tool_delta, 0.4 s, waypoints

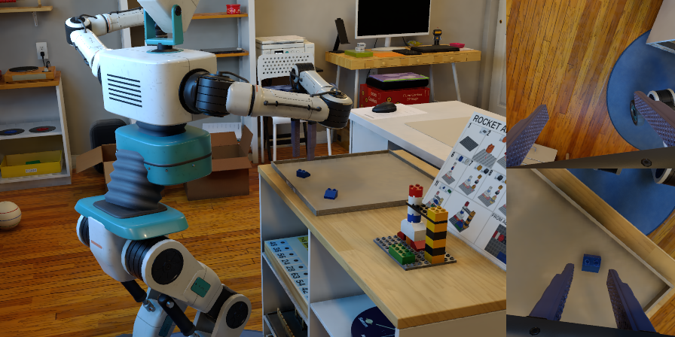R 145 562 1812, -1 100 -1, -70 0 71, 50. L -350 402 2231, 0 100 0, 67 0 -74, 128. Base. Camera 640, -1 32 95, 100 3 0

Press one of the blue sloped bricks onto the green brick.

R498502507499499500500 L500500500
